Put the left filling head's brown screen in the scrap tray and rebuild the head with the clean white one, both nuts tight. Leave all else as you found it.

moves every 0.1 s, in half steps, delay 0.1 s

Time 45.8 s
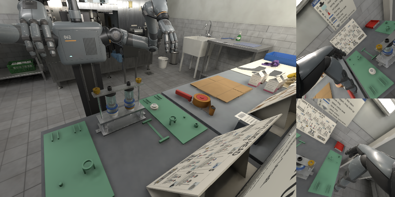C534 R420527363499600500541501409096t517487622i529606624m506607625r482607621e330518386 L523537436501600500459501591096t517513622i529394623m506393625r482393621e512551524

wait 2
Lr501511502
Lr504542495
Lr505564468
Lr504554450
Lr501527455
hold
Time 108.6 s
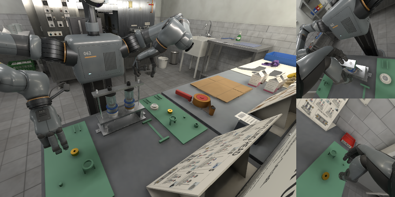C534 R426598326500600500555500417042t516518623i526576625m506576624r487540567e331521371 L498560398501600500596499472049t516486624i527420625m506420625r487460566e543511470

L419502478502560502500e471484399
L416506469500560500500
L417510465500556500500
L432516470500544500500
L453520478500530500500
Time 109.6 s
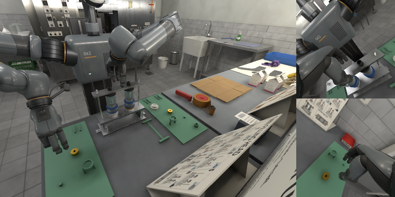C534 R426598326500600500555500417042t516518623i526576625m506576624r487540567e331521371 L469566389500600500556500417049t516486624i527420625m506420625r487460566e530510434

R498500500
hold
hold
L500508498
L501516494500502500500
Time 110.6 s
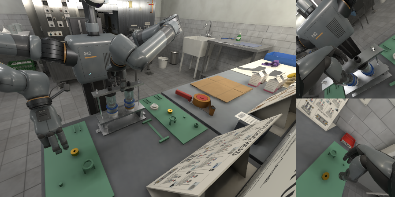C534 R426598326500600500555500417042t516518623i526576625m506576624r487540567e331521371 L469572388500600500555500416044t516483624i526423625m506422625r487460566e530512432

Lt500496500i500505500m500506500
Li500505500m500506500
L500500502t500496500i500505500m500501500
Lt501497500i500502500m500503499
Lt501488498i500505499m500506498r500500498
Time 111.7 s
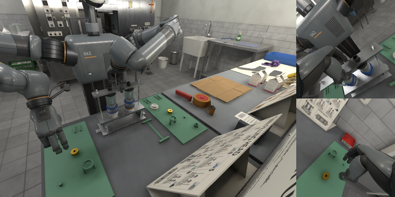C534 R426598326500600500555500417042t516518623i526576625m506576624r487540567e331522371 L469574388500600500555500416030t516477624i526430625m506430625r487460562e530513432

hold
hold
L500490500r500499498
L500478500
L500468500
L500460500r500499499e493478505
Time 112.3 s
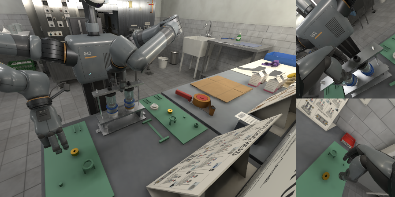C534 R426598326500600500555500417042t516518623i526576625m506576624r487540567e331522371 L469572388500600500555500416030t516477624i526430625m506430625r487459558e530512433

L502450498500498500500
L509442495500492500500
L533456485500478500500r500499499
L555478477500464500500
L577496469500450500500
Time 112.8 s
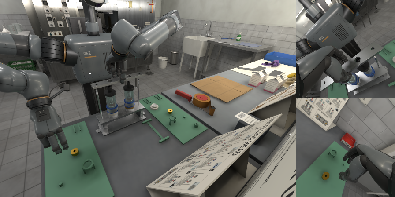C534 R426598326500600500555500417042t516518623i526576625m506576624r487540567e331521371 L472561386500600500561500421030t516477624i526430625m506430625r487458557e530508436

L589502465500440500500
L594502462500436500500
L594502462500434498500
L592502463500436498500e516504535
L590506463500436498500e513504531
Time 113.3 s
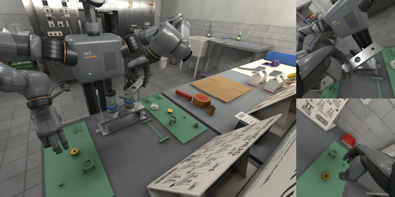C534 R426598326500600500555500417042t516518623i526576625m506576624r487540567e331521371 L495562376500600500593500464030t516477624i526430625m506430625r486457556e538512446

L583516464498436500500e515512529
L574534470498438500500e517518529
L554562479498440498500e517518531
L535586486498444498500e516520527
L515600495498452500500
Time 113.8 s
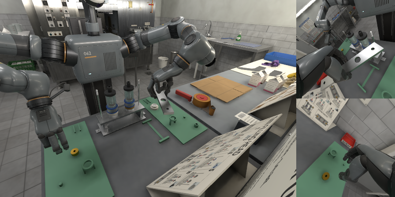C534 R426598326500600500555500417042t516518623i526576625m506576624r487540567e331521371 L517571367500600501597500523030t516477624i526430625m506430625r486457556e542515454

L502604498500460500500
L496600501500470498500
L494588501498482498500
L495564503498492500500
L495538503
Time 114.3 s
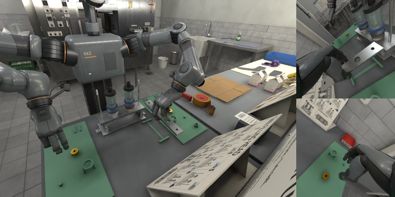C534 R426598326500600500555500417042t516518623i526576625m506576624r487540567e331521371 L519598366500600501584499554030t516477624i526430625m506430625r486457556e546523458

L496514501498500500500
hold
hold
L500494500
hold
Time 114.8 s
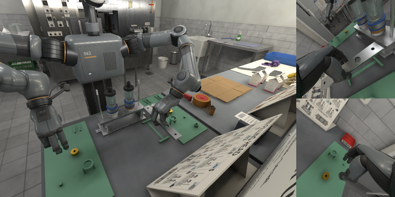C534 R426598326500600500555500417042t516518623i526576625m506576624r487540567e331521371 L518604366500600500584500555030t516477624i526430625m506430625r486457556e546526457

hold
hold
L498504502
L496518499
L496538499
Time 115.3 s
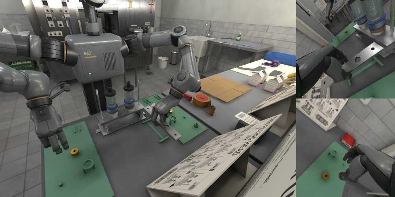C534 R426598326500600500555500417042t516518623i526576625m506576624r487540567e331521371 L518605366500600500584500555030t516477624i526430625m506430625r486457556e546526457

L498552498
L498556500
L498550500500500498500
L498536502
L498522502
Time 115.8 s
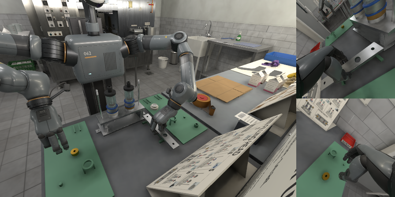C534 R426598326500600500555500417042t516518623i526576625m506576624r487540567e331521371 L518620365501600501584499555030t516477624i526430625m506430625r486457556e547533454

L498514500
L500508500
L500502502t504477493
L500498502
hold
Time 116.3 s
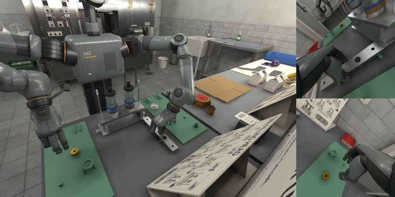C534 R426598326500600500555500417042t516518623i526576625m506576624r487540567e331521371 L518623365501600500584499555030t517477624i526430625m506430625r486457556e547536452

hold
L500502500t501488498i500506499m500506498
Lt499500500i500501500m500501500
L500500502t500501500i500499500m500499500
Lt500501500i500498500m500498500
Lt500501500i500497500m500497500
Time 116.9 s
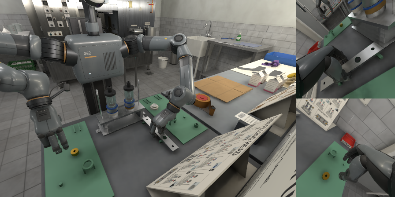C534 R426598327500600500555500417042t516518623i526576625m506576624r487540567e331521371 L518623365501600500584499555034t516480624i526429625m506429625r486457556e547536452

Lt500502500i500497500m500497500
Lt500505500i500495500m500494500r500501504
Lt500504500m500496500r500501505
Lt500502500i500498500r500501505
Lr500501505
Lr500501505
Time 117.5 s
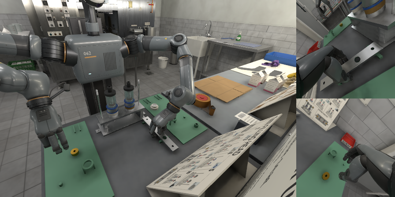C534 R426598326500600500555500417042t516518623i526576625m506576624r487540567e331521371 L518623366501600500584499555044t516484624i526423625m506423625r487458561e547536452

Lm500500499
Lr500501503
hold
Lr500500501
R502494502500502500500t500494500i501506500m500506500 L500494500t500505500i501495500m500495500
R505482507500508500500t500488500i501511500m500511500 L500482500t500509500i501491500m500491500e498484500
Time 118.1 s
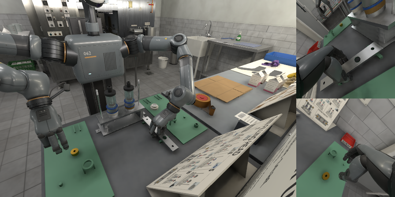C534 R426598326500600500555500417042t516518623i526576625m506576624r487540567e331521371 L518623366501600500584499555043t516483624i526424625m506423624r487460567e547536452

R510462514500516500500t500487500i501512500m500512500 L500468500500500502500
R518440525500526500500 L498456502504500503500
R524422535500534500500 L491454503513498508500
R528410537500540500500 L485460503523498518500
R530406540500540500500e547454476 L481468505534498526500
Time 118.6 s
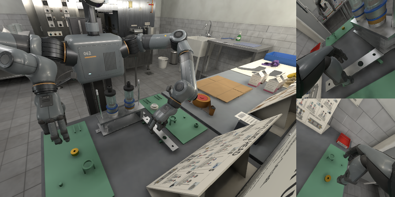C534 R430585331501600500539500408067t516505623i527588625m506589624r487540567e334519369 L517615366498600504583499555061t516492624i527415625m506415624r487460567e546531453

R531406542500538500500e554442479 L477472504540498529500
R534412551500530500500 L475476506542496530500
R537422565502516502500 L473476505541496532500
R541442578502498502500 L472478507541496532500
R545462589500480500500 L474478508541496532500
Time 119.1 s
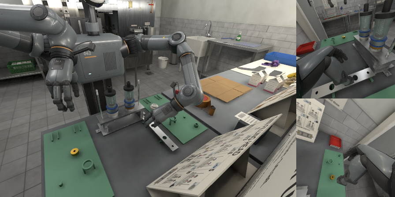C534 R439562344500600500511500401068t516504623i527589625m506589624r487540567e347505364 L510607369472588538582501557061t516492624i527415625m506414624r487460567e542533442

R544478595500466500500 L474480508542496530500
R546486597502458500500e532468506 L472480507542498530500
R543490593502456500500 L470482509541498532500
R539492588500458500500 L470480509541496532500
R532494571500466500500 L472482511540496529500
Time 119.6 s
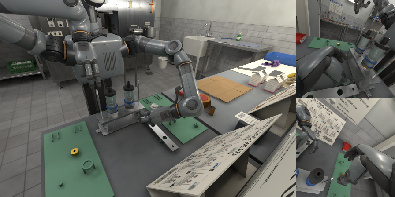C534 R451555369500600500539500408068t516504623i527589625m506589624r487540567e357496364 L502600372450556566580501560061t516492624i527415625m506414624r487460567e538542433

R524496547502476500500 L471484513538498529500
R512498524502488498500 L468490521530498524500e500516500
R505500509 L467500529518498513500e509498516
L470504533509498506500e515490521
L477506528
